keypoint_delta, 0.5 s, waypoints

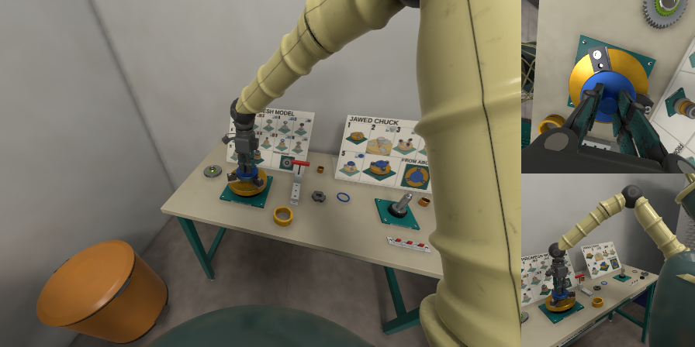R -57 439 575, 0 100 0, 25 0 97, 25. Base. Camera 567, 0 64 77, 100 0 0

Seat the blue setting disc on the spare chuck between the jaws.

R500501500496499484504499516 B500500500
